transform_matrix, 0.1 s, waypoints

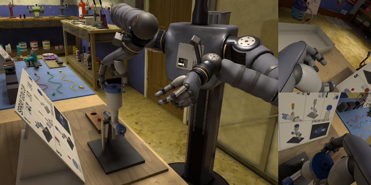R 578 -23 1047, 0 0 -100, 11 -99 0, 56, tips 13 10 124, 23 81 125, 6 81 126, -10 43 56, -22 42 51. L 551 141 1043, 64 -64 -43, -71 -71 0, 23, tips 16 -20 125, 15 -74 126, 6 -43 74, -10 -40 66, -22 -39 59. Base. Camera 1115 513 1311, -73 -59 -35, -63 78 1
right matrix: 0.994 0.112 0.004 0.578 0.112 -0.994 -0.003 -0.023 0.004 0.004 -1.000 1.047; gripper: 0.056; thumb: 0.013 0.010 0.124; index: 0.023 0.081 0.125; middle: 0.006 0.081 0.126; ring: -0.010 0.043 0.056; little: -0.022 0.042 0.051
left matrix: 0.301 -0.707 0.640 0.551 -0.301 -0.708 -0.639 0.141 0.905 0.000 -0.426 1.043; gripper: 0.023; thumb: 0.016 -0.020 0.125; index: 0.015 -0.074 0.126; middle: 0.006 -0.043 0.074; ring: -0.010 -0.040 0.066; little: -0.022 -0.039 0.059
base: 0.000 0.000 0.000

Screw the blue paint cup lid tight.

right matrix: 0.955 0.298 -0.004 0.578 0.298 -0.955 -0.004 -0.022 -0.005 0.002 -1.000 1.046; gripper: 0.062; thumb: 0.014 0.007 0.124; index: 0.023 0.086 0.125; middle: 0.006 0.085 0.126; ring: -0.011 0.043 0.056; little: -0.021 0.042 0.051
left ring: -0.010 -0.040 0.065; little: -0.021 -0.039 0.059
base: 0.000 0.000 0.001
